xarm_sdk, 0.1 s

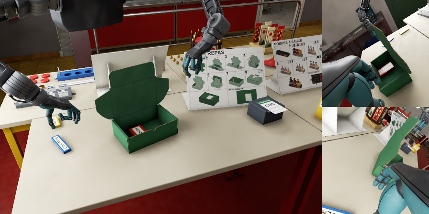R 372 -347 936, 1 -1 -100, 18 98 -1, 68, tips 15 5 124, 24 88 125, 6 89 125, -10 40 66. L 545 182 1048, 0 -7 -100, 12 99 -7, 30, tips 15 -24 125, 24 -69 125, 6 -69 125, -10 -40 66. Base. Camera 1238 -548 1474, -67 53 -51, 63 77 -3
right.set_servo_cartesian([371.8, -346.5, 935.8, -179.6, 0.5, 169.9])
right.set_gripper_position(603)
right.move_thumb(14.7, 5.4, 124.1)
right.move_index(23.7, 88.4, 125.2)
right.move_middle(6.3, 88.6, 125.4)
right.move_ring(-9.9, 39.9, 65.7)
left.set_servo_cartesian([544.8, 182.4, 1048.2, -175.9, 0.4, 173.0])
left.set_gripper_position(269)
left.move_thumb(14.7, -23.9, 124.9)
left.move_index(23.9, -69.2, 125.1)
left.move_middle(6.1, -69.5, 125.2)
left.move_ring(-9.7, -40.0, 66.0)
base.move(0.0, 0.0, 0.0)

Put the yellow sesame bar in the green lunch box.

right.set_servo_cartesian([307.2, -342.9, 930.8, -179.9, -0.2, 169.8])
right.set_gripper_position(605)
right.move_thumb(14.7, 5.6, 124.1)
right.move_index(23.7, 89.0, 125.2)
right.move_middle(6.2, 89.0, 125.4)
right.move_ring(-9.9, 39.9, 65.8)
left.set_servo_cartesian([544.8, 182.4, 1048.2, -176.1, 0.4, 173.1])
left.set_gripper_position(270)
left.move_thumb(15.0, -24.8, 124.4)
left.move_index(23.8, -69.9, 125.6)
left.move_middle(6.1, -69.1, 125.4)
left.move_ring(-9.7, -40.0, 66.6)
base.move(0.1, 0.1, 0.0)
